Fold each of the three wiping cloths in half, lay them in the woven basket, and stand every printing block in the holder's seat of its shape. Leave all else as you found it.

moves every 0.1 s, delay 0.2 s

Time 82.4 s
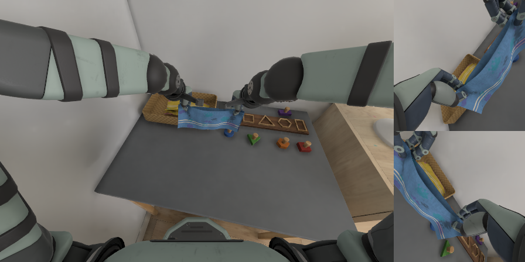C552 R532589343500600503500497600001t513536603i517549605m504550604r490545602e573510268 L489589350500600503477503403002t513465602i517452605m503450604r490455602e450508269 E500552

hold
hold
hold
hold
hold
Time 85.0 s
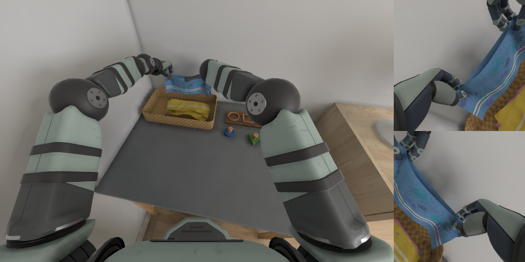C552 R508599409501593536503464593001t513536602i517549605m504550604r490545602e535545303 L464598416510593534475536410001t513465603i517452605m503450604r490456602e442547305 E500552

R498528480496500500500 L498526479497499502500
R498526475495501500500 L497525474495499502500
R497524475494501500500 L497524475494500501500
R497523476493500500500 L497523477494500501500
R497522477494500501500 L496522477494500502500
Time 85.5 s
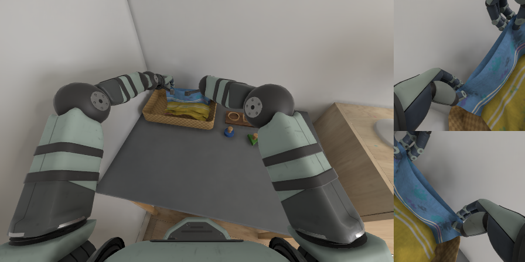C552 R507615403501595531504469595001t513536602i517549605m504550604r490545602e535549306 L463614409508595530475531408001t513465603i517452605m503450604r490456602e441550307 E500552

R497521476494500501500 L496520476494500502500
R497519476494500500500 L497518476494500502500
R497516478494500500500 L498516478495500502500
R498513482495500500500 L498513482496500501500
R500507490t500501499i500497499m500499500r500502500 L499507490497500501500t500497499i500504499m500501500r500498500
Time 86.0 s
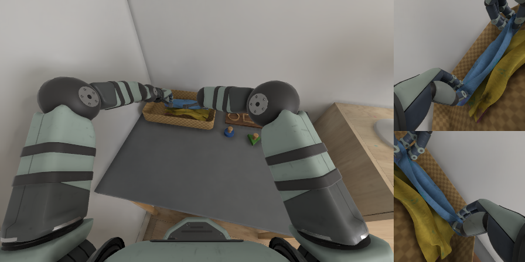C552 R505627390501598519504481598001t513536602i517549605m504550604r490545602e536547305 L461626397505598519475519405001t513465603i517452605m503450604r490456602e439546305 E500552

R500502496t500494501i500501500m500501500r500506500 L500502496t500504501i500499500m500498501r500494500
Rt500490502i500504501m499503501r500508500 Lt500509502i500496500m500497501r500492500
Rt500490502 Lt500510502i500495500r500493500
Lt500507501
Rt500497500m500501500 Lr500498500
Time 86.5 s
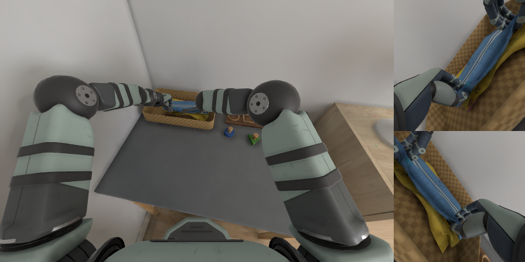C552 R504630386501599516504484599009t513530604i517551605m503552605r490551602e536547305 L461629393504599515474516405008t513470604i518450605m503448605r490450602e438545305 E500552

hold
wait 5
R502499499 L501498498
hold
hold
L501499499
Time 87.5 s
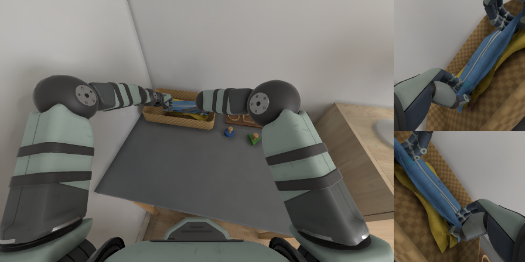C552 R505630386501599516504484599015t513525604i517553606m503553605r490554602e536547305 L461629393504599515474516405015t513475605i518447605m503447605r490447602e438544304 E500552

hold
R500499497 L500499498
R499495492 L499495493
R499491487e505492498 L499491487
R498486484 L498485484
R499481485t500498500i500502500m500502500r500502500 L498481485t500501500i500499500m500499500r500499500
R500474490t500494500i500506500m500506500r500506500 L499474490t500504500i500496500m500495500r500495500e493485489
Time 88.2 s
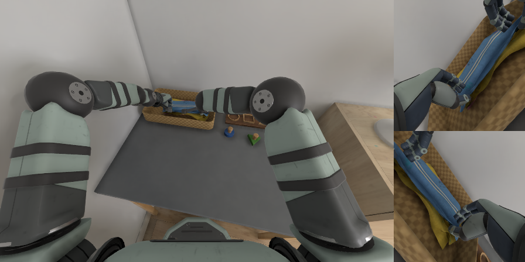C552 R504628384501599516504484599015t513525604i517553606m503553605r490554602e538544304 L461627390504599515474516405015t513475605i518447605m503447605r490447602e438541303 E500552

R502469493t500491500i500509500m500509500r500509500 L499468492t500508500i500492500m500492500r500492500e494484488
R510470490498499501500t500491500i500510500m500510500r500510500 L497469486499498500500t500510500i500490500m500489500r500489500
R521474484497499501500 L496473477497496500500t500512500i500489500m500489500r500489500
R532485479496499500500 L494483468496493501500t500512500i500488500m500488500r500489500
R539495476495498500500m500501500 L492492462495492501500t500512500i500488500m500489500r500489500
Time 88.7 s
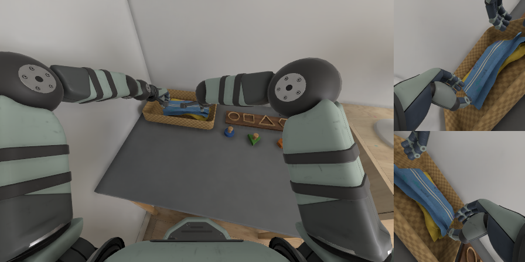C552 R506614378501599515503485599031t513518604i517561606m503561605r490562602e542533298 L460613384504599515476516404029t513481605i518440605m503440606r490439602e435530295 E500552

R542500475494498500500 L491497460494491501500t500512500i500488500m500488500r500488500
R542501475494499501500 L491498461494491501500t500512500i500489500m500489500r500488500
R540502476495499501500 L491498462495491501500t500512500i500489500m500488500r500489500
R536501478495498500500 L492498465495492501500t500511498i500492499m500489499r500491500
R527500483496499500500 L494498474496494501500t500508498i500493498m500492499r500492500
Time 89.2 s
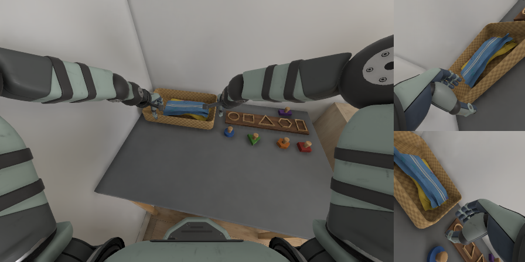C552 R526610366500600506501494600038t513515604i517565606m503565605r490565602e561523291 L455608364502600506491506401065t513499605i518422606m503422606r489421603e433518283 E500552

R517500489498499500500 L496499483497496501500t500505499
R509501495 L497500491m500498500
hold
hold
hold
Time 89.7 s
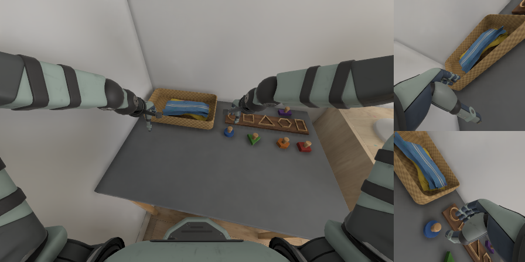C552 R539611359499600501499499600038t513515604i517565606m503565605r490565602e573521286 L452608352500600500501500400081t513511603i518415605m503411605r489410603e433513276 E500552

B500499501
B498490511
B496476527
B495462542
B494456548
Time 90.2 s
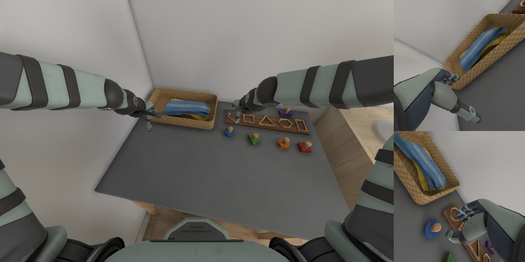C552 R540611358500600500499500600038t513515604i517565606m503565605r490565602e574521285 L452608352500600500500500400081t513511603i518415605m503410605r489410603e434513275 E500552

L504498499 B494460544
B496472531
B499488514
R494499500499500499500
hold
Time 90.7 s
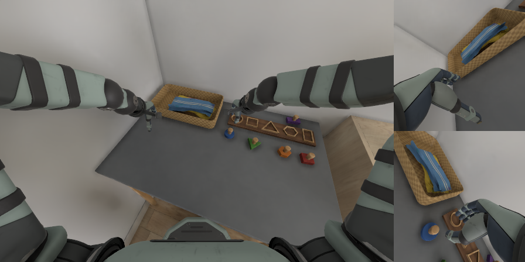C552 R539611359499600501499499600038t513515604i517565606m503565605r490565602e571521287 L451607352499600500500500400081t513511603i518415605m503410605r489410603e431513277 E500552

hold
R503499498
hold
hold
hold
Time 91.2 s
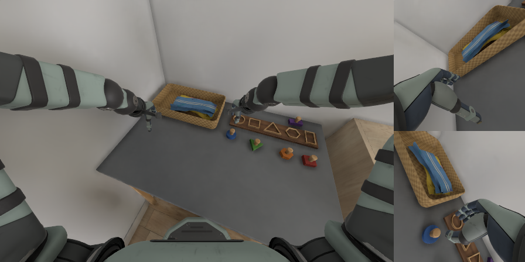C552 R540611358500600500499500600038t513515604i517565606m503565605r490565602e573521286 L452608352500600500500500400081t513511603i518415605m503410605r489410603e434513276 E500552

hold
hold
R501507499
R501514499
R500518500
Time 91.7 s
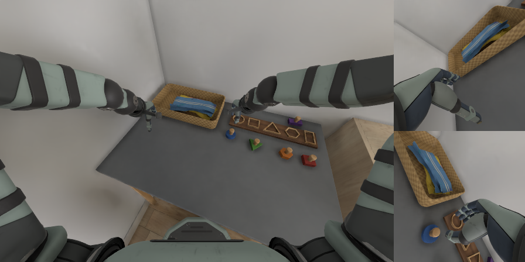C552 R539611358500600500499500600038t513515604i517565606m503565605r490565602e573521286 L452608352500600500500500400081t513511603i518415605m503410605r489410603e433513276 E500552

R500518500
R500516499
R500513499
R500507499
hold
